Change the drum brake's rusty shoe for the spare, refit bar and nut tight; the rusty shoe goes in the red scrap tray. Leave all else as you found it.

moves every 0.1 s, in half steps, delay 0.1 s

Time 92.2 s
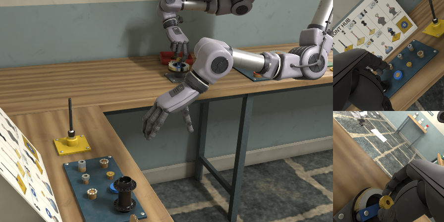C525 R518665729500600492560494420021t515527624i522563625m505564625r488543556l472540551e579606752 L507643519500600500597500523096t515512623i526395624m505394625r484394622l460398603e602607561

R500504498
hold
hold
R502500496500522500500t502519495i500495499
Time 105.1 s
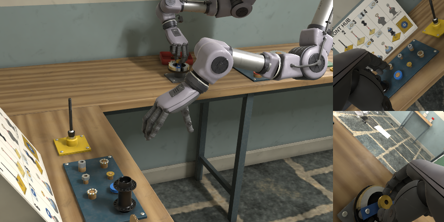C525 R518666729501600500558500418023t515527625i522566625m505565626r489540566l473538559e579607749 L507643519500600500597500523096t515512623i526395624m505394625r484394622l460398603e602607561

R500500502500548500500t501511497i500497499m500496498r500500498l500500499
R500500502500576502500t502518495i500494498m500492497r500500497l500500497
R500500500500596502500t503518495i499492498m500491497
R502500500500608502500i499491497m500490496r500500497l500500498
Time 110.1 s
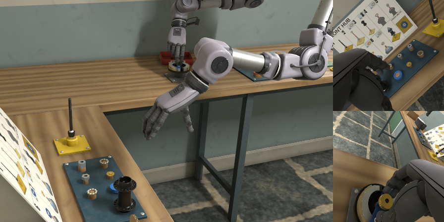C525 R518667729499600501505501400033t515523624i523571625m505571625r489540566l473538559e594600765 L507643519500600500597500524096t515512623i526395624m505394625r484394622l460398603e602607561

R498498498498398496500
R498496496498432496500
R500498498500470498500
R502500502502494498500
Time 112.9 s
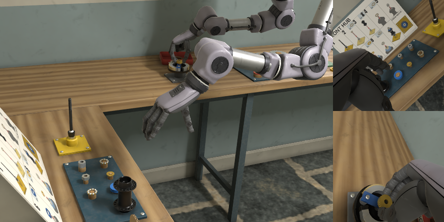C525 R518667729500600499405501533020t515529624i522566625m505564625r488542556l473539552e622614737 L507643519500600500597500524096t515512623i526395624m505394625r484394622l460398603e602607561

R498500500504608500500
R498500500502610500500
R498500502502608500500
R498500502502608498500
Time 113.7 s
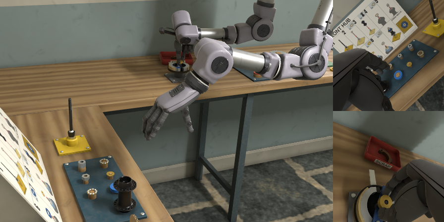C525 R517667728500600500525500597020t514529624i522565625m505564625r488542556l472539551e595621708 L507643519500600500597500524096t515512623i526395624m505394625r484394622l460398603e602607561

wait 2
Rt502514496i500495499m500493497l500501500
Rt501505499i500498500m500498499
Rt500499500i500501500m500501500l500499500
R500500502500496500500l500499500
R500500500500476500500i500501500m500501500
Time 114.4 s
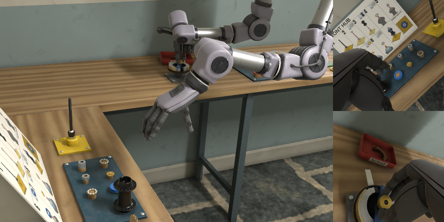C525 R518666729500600500530499595023t514527625i522566625m505565625r488542556l472540551e591621708 L507643519500600500597500523096t515512623i526395624m505394625r484394622l460398603e602607561

R500500500500452500500t500500499i500501500m500501500
R502500500500424500500t500498500i500503500m500503500
R502500500500402500500t500495500i500505500m500506500r500499503l500499502
R502502500500392500500r500499505l500499505
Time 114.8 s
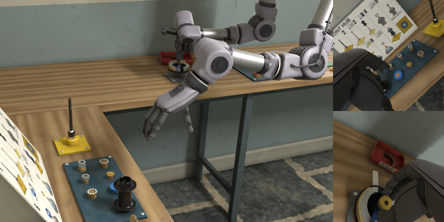C525 R517666729500600500499500600026t514526624i522567625m505566626r488542556l472539551e599621708 L507643519500600500597500523096t515512623i526395624m505394625r484394622l460398603e602607561

R502500500500390500500t501498500i500502500m500503500r500499505l500498505
R502500500498390500500r500499506l500499505
R502500500498392500500r500499505l500500504
R500500502498392502500
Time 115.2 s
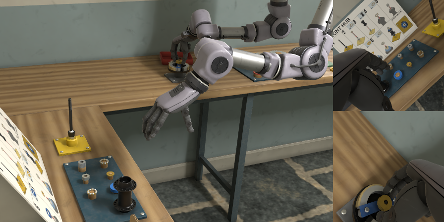C525 R518667729501600501423501564034t515522624i523571625m505571626r489541563l473537557e619619724 L507643519500600500597500523096t515512623i526395624m505394625r484394622l460398603e602607561

R500498502498390502500
R500498502498388500500r500500501
R500498500498390500500
R500500500498392500500
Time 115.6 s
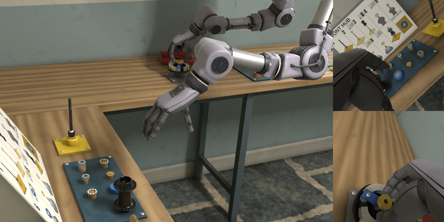C525 R518667729501600502400501492034t515522624i523571625m505571626r489540566l473538559e620609750 L507643519500600500597500523096t515512623i526395624m505394625r484394622l460398603e602607561

R500500500496392498500
R500500502496390498500
R498498502498390498500
R498496500498392498500
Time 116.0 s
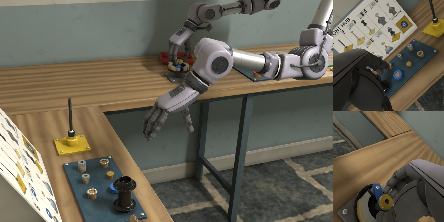C525 R518667729500600502434501425034t515522624i523571625m505571626r489540566l473538559e607598768 L507643519500600500597500523096t515512623i526395624m505394625r484394622l460398603e602607561

R498496498496390498500
R498498498496388498500
R498498498498388498500
R500498498498392496500
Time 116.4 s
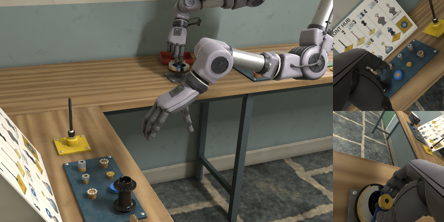C525 R518667729499600501505501400034t515522624i523571625m505571626r489540566l473538559e589602761 L507643519500600500597500524096t515512623i526395624m505394625r484394622l460398603e602607561

R500498498500398496500
R498498498500434496500
R500498498500472498500
hold
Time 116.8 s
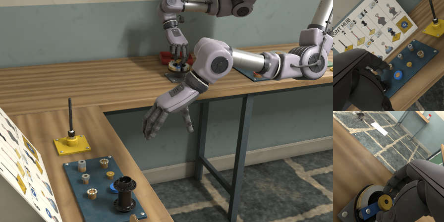C525 R517667729500600500559500419034t515522624i523571625m505571626r489540566l473538559e579608749 L507643519500600500597500524096t515512623i526395624m505394625r484394622l460398603e602607561

hold
hold
hold
Rt500504500i500497500m500496500
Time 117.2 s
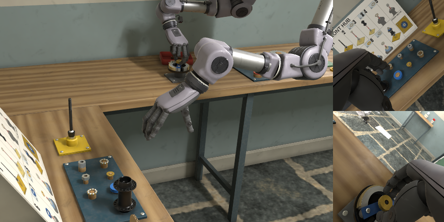C525 R518666729500600500560500420034t515522624i523571625m505571626r489540566l473538559e579608748 L507643519500600500597500524096t515512623i526395624m505394625r484394622l460398603e602607561

R500500500500502500500t500505500i500495500m500494500
Rt500505500
R500500502500502500500t500504500i500495500m500494500
Rt500504500i500495500m500494500
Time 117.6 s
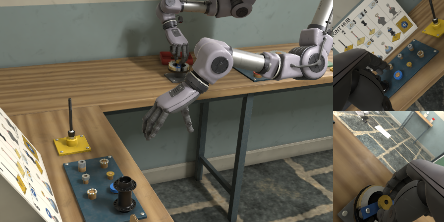C525 R518666729500600500559500419025t515527624i522567625m505566626r489540566l473538559e579608749 L507643519500600500597500523096t515512623i526395624m505394625r484394622l460398603e602607561

R500500502500506500500t500503499i500499500m500498499
R500500502500524500500t501510497i500496498m500495497r500500498l500500499
R500500502500548500500t502517495i499493497m500492496r500500497l500500497
R500500502500576500500t502518495i499491497m500491496
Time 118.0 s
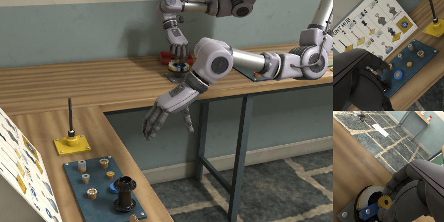C525 R518666729500600500553500415022t515528624i522566625m505565626r489540566l473538559e580607751 L507643519500600500597500523096t515512623i526395624m505394625r484394622l460398603e602607561

R500500500500598500500i499491498m500490496r500500497l500500498
R500500500500608500500r500500497l500500498
R500500500500610502500l500500498
R500500500500610502500r500500497l500500498
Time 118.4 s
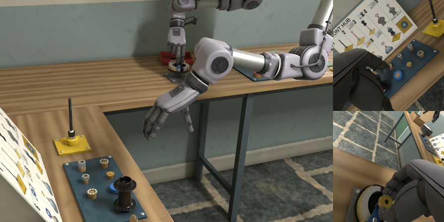C525 R518667729501600501484501401021t515530624i522566625m505565625r489540561l473538555e598599767 L507643519500600500597500523096t515512623i526395624m505394625r484394622l460398603e602607561

R500500500500608502500
R500500500500610502500i499490497r500501497l500501498
R500500500502610504500
R500500500502608502500
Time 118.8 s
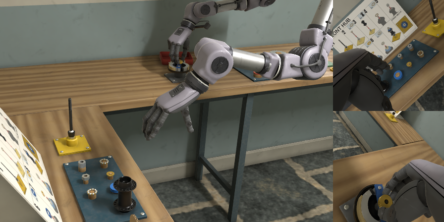C525 R518667729502600500426501433021t515530624i522566625m505565625r488541558l473538554e610599766 L507643519500600500597500523096t515512623i526395624m505394625r484394622l460398603e602607561

R500500500502608502500r500501498l500501498
R498500502502608502500
R498500500502612502500
R498500502504608500500
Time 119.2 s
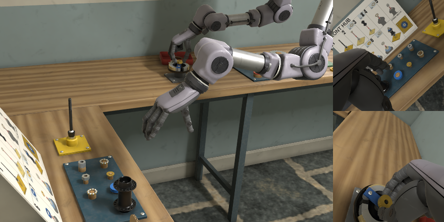C525 R518667728501600499401501513020t515529624i522565625m505565625r488542556l472539551e622615737 L507643519500600500597500524096t515512623i526395624m505394625r484394622l460398603e602607561

R498500502504610500500
R498500502502610500500
R500500502502608500500
R500500502502608498500
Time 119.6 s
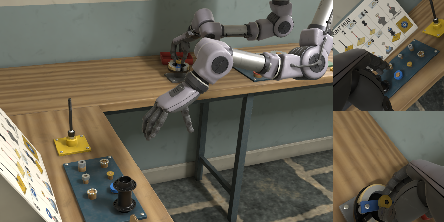C525 R518667728500600499431501573020t515529624i522565625m505564625r488542556l472539551e616620719 L507643519500600500597500524096t515512623i526395624m505394625r484394622l460398603e602607561

R498500502502608498500
R498500502502608500500
R500500502502602500500
R500498502502568498500
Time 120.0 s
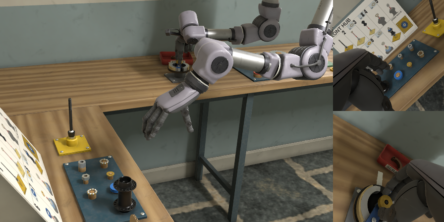C525 R517667728499600500511500599020t515529624i522565625m505564625r488542556l472539551e595621708 L507643519500600500597500524096t515512623i526395624m505394625r484394622l460398603e602607561

hold
hold
hold
R500500502t502513496i500494498m500494497r500501500l500501500
